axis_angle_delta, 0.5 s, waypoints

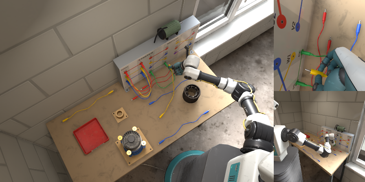R 490 -554 115, 83 20 -52, -39 -45 -80, 1, tips 18 35 106, 19 56 108, 7 45 62, -10 44 55, -22 42 51. Base. Camera 386 161 1418, 18 -35 -92, -94 -35 -5

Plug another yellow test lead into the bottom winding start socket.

position: 2.3 -3.4 -2.3; rotation: 0.64 0.31 -0.71 3.9; gripper: 0.0; thumb: 0.1 1.1 -0.5; index: 0.2 -1.1 -0.6; middle: 0.0 0.0 0.0; ring: 0.0 0.0 0.0; little: 0.0 0.0 0.0
base: 0.0 0.0 0.0
